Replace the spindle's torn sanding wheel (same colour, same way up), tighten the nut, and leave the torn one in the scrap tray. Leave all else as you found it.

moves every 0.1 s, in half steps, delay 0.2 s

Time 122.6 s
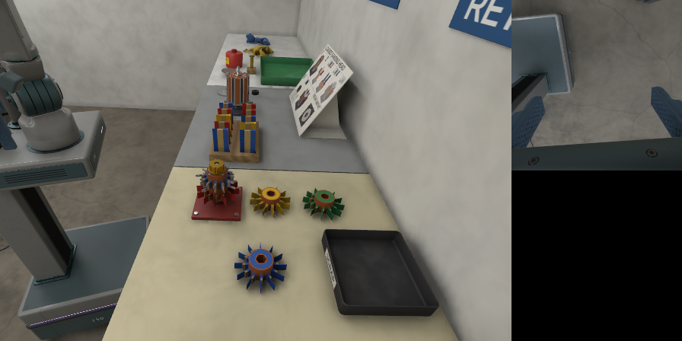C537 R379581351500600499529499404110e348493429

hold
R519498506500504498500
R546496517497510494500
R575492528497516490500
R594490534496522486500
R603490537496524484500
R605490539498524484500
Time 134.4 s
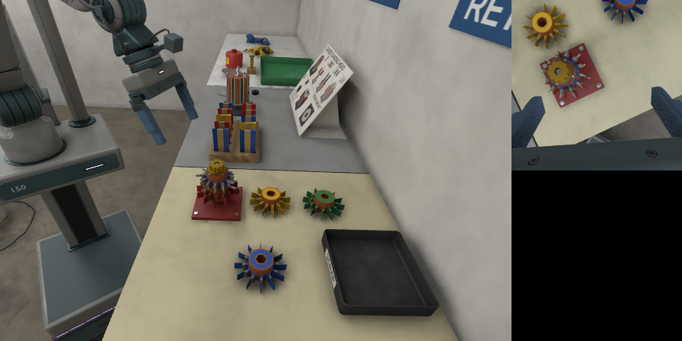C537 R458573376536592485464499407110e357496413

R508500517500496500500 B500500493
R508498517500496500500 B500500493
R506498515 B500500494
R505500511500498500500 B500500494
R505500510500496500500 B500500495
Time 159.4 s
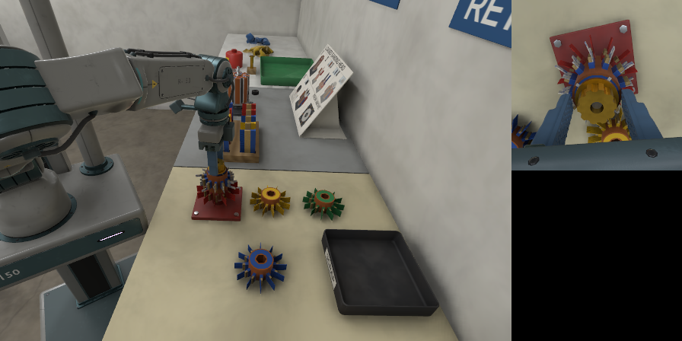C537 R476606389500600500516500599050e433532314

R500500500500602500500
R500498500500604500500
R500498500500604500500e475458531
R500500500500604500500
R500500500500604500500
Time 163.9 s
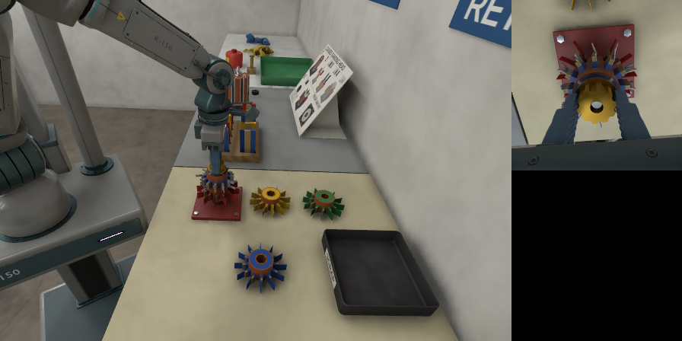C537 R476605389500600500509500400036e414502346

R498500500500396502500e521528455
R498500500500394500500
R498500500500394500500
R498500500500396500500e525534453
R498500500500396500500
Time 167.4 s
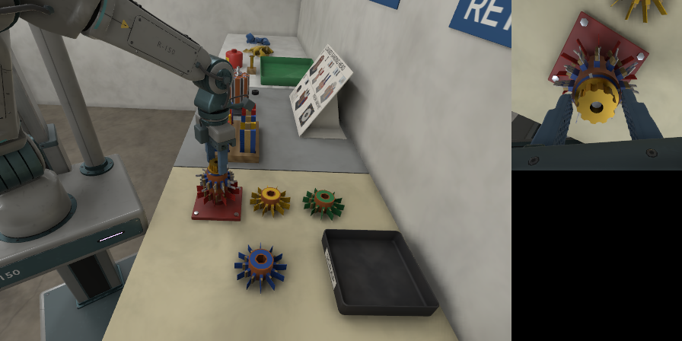C537 R476605389500600500549500413050e417505339

R500500500500606500500
R500500500500606500500
R500498500500606500500
R500498500500606500500
R500500500500606500500
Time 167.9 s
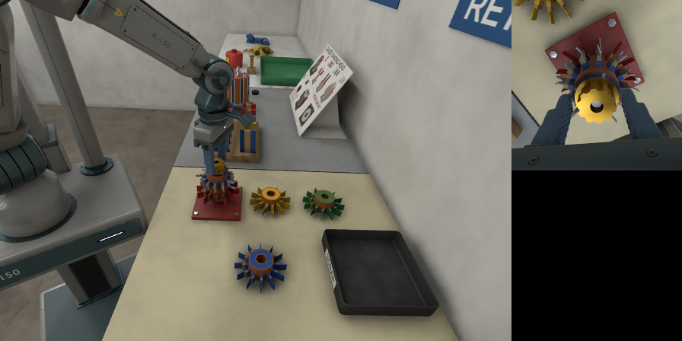C537 R476605389500600500453500412050e412500349

R500500500500606500500
R500500500500608500500e496496517
R500498498500608500500
R500500498500606500500
R498500502500606500500
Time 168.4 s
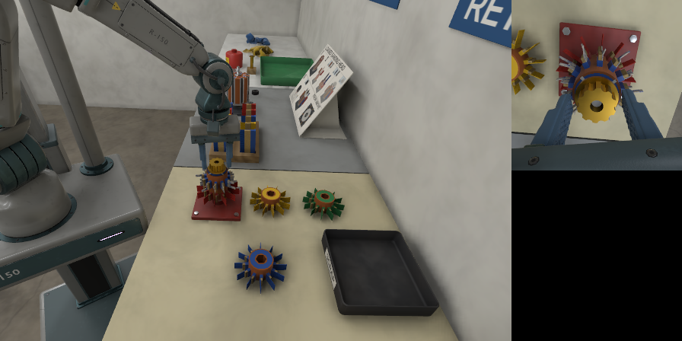C537 R476605389500600500400500491050e410498357

R500500500500604500500
R500498498500594500500
R500498500500576500500
R500500500500544500500
R500500500500516500500
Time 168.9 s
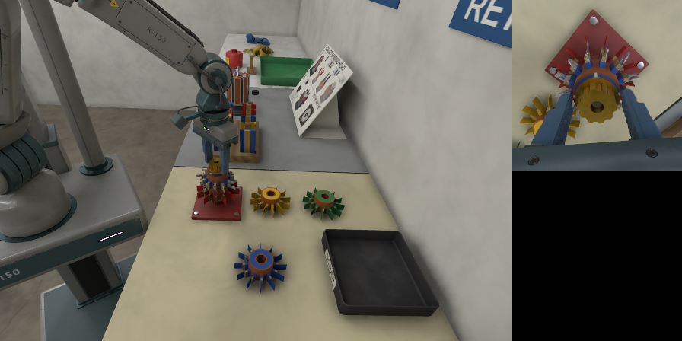C537 R476605389500600500433500574050e408497362

hold
hold
R500500500500482500460
R500500500500460500460
R500500500500430500460
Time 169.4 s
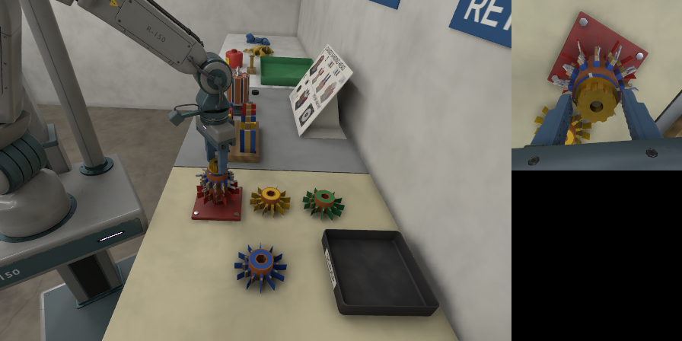C537 R476605389500600500442500581050e407497362

R500500500500406500490
R500500500500396500490
R500500500500394500490e507506475
R500500500500392500500
R500500500500392500500
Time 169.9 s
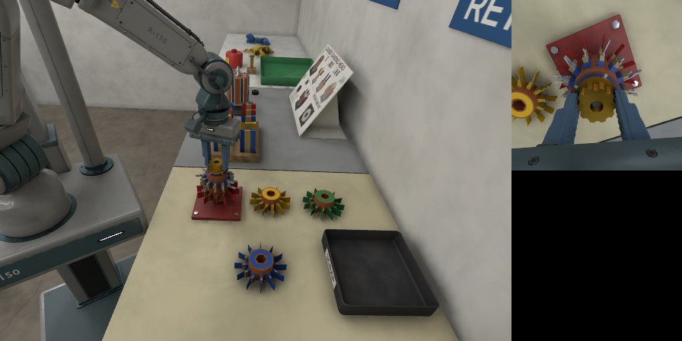C537 R476605389500600500402500519036e409498360

R500500500500392500500
R500500500502394500500
R500502500502394500500e511508469
R500502500500392500500
R500502500500392500500
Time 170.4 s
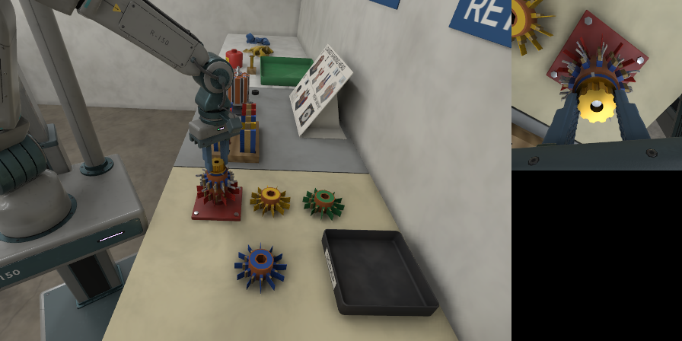C537 R476605389500600500430500428036e410499354

R500502500500394500500
R500502500500394500500e516516460
R500502500500392500500
R500502500500392500500
R500502500500394500500
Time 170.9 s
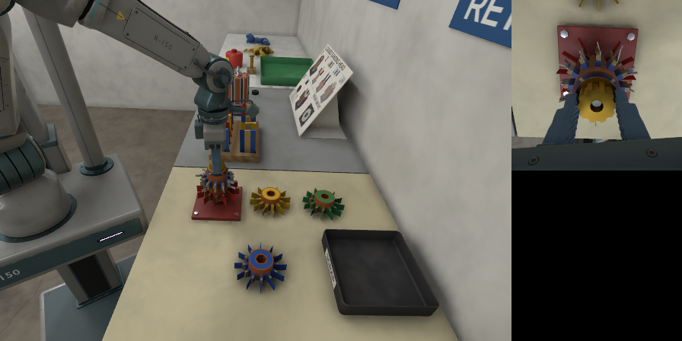C537 R476605389500600500522500402036e414502345

R500502500500394502500e525530451
R498502500500392502500
R498502500502392500500
R498502500502394500500
R498502500500394502500e531544452
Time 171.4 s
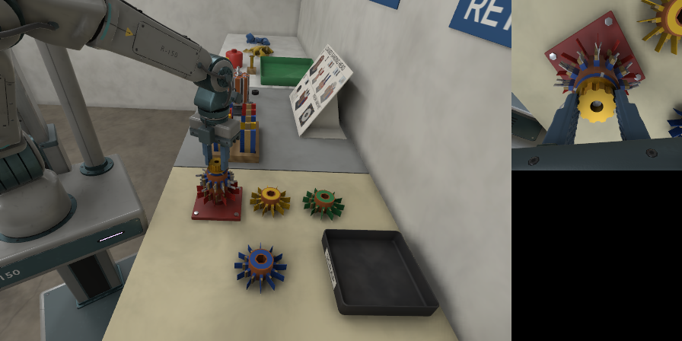C537 R476605389500600500594500465036e419509333

R498502500500392500500
R498502500500392500500
R498502500500392500500e530550462
R498502500500392500500
R498502500500396502500
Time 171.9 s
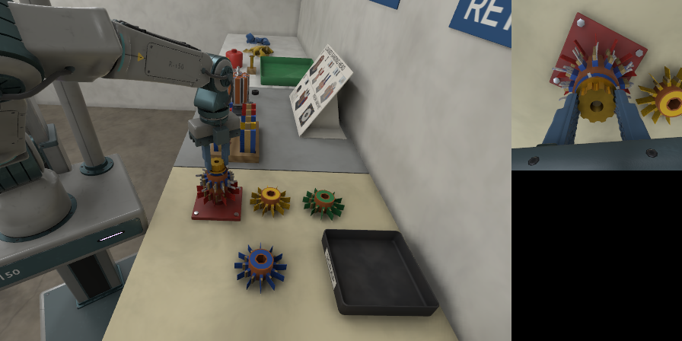C537 R476605389501600500580500560036e426519322

R498502500500406502500
R498502500500424500500e520540480
R498502500500456500500
R498502500500484500500
hold
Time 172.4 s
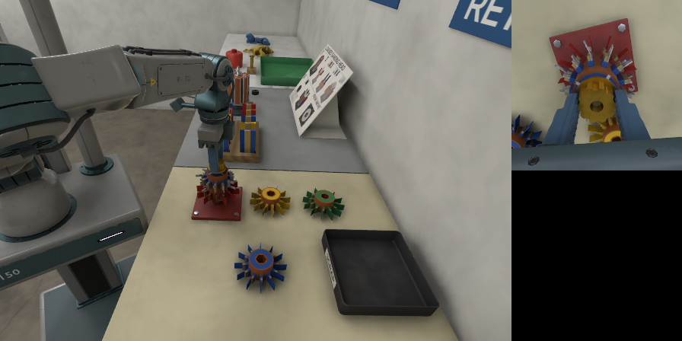C537 R476605389500600500511500599036e432531314

hold
R498502500500518500514
R498502500500540500500
R498502500500570500500
R500500500500594500500e481460524
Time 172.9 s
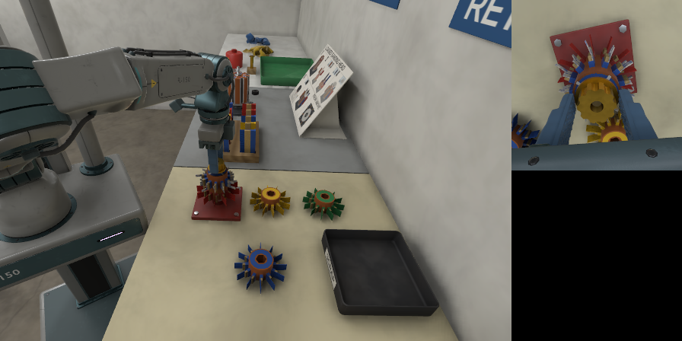C537 R476605389500600500516500599050e433532314

R500498500500606500500
R500498500500608500500
R500498500500608500500
R500500500500608500500e476458537
R500500500500608500500
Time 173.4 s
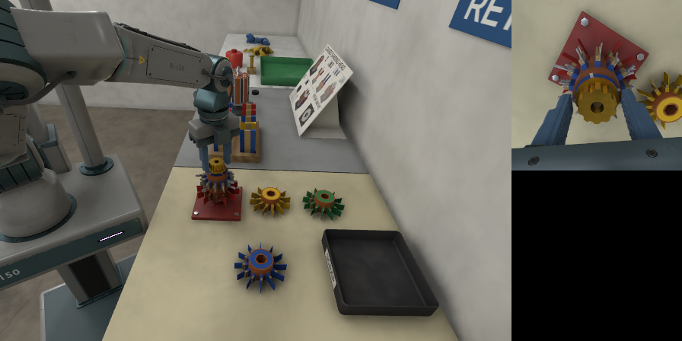C537 R476605389500600500587500549050e427520321

R498500500500608502500
R498498500500608500500
R500498500500608500500e477468543
R500500500500608500500
R500500500500608500500
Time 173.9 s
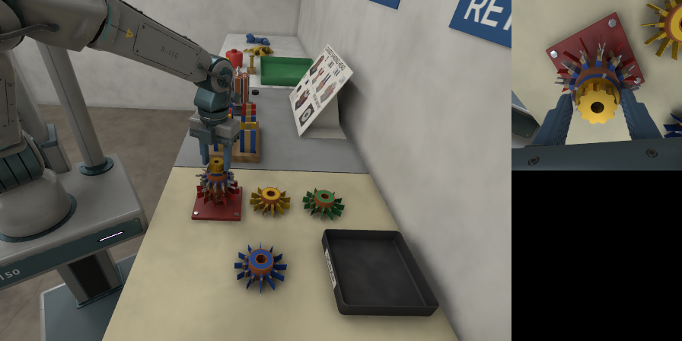C537 R476605389500600500588500453050e420509333

R500498500500608500500
R500498500500608500500e482482536
R500500498500608500500
R500500498500606500500
R500500500500606500500
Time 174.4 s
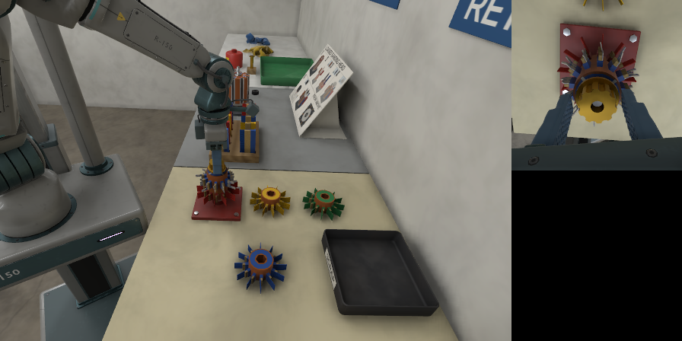C537 R476605389500600500507500400050e414503344

R500500500500608500500
R500500500500608500500
R498498500500606500500
R500498500500594500500e494496517
R500500500498578500500
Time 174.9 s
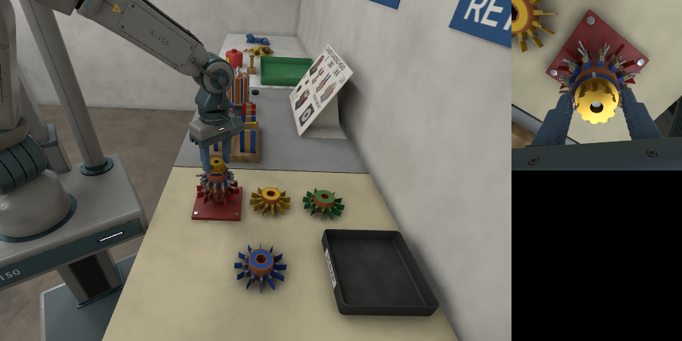C537 R476605389500600500420500440050e410499353

R500500498500546500500
hold
R500500498500502500500
hold
hold
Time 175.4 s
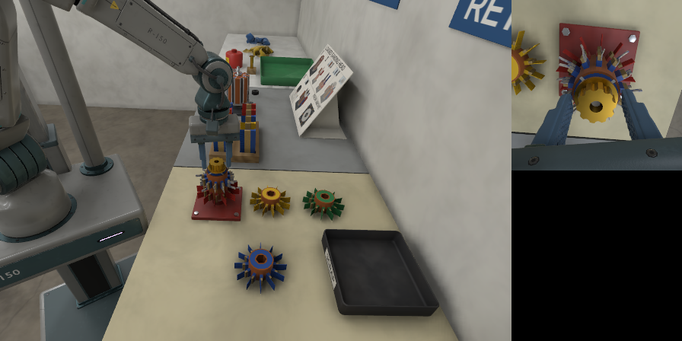C537 R476604389500600500402500482050e409498356

R500500500500482500460
R500500500500460500460
R500498500500434500460
R498498500500410500490
R498498500500398500490
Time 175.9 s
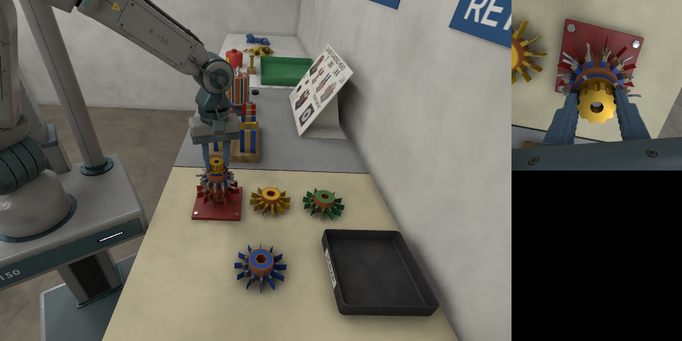C537 R476605389500600500407500463036e410499356

R498498500500398500490e511508469
R498498500500398500500
R498498500500396500500
R498496500500396500500
R498496500500398502500
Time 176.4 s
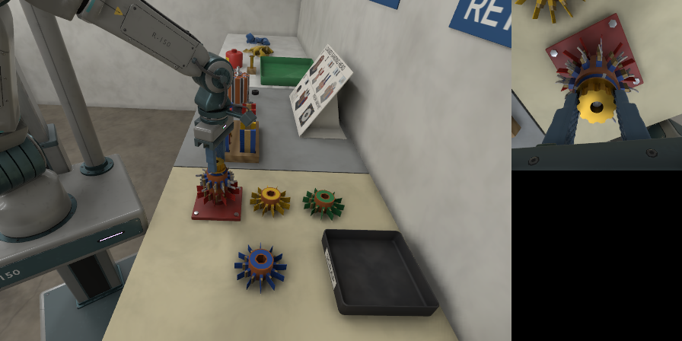C537 R476605389500600500474500404036e412500349

R498496500500398502500e518520458
R498496500500396500500
R498496500502396500500
R498496500502398500500
R498496500500398502500e525532453
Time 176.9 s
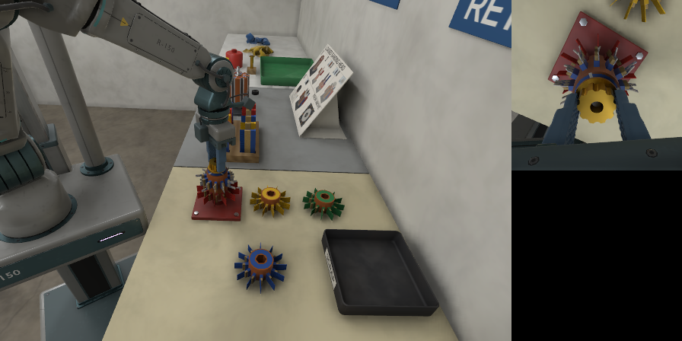C537 R476605389500600500564500423036e416505340

R498496500500398502500
R498496500500396500500
R498496500500396500500
R498496500502398502500e527544455
R498494500502398502500
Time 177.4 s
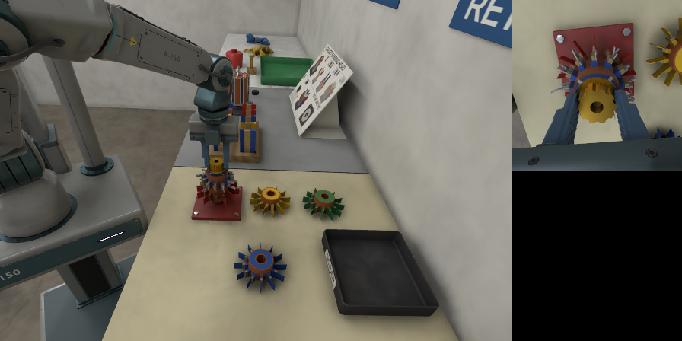C537 R476605389500600499600500508036e422513328

R498494500500398500500
R498492500500400500500e525546467
R498492500500410500500e523544469
R500492500500426500500
R500492500500456500500
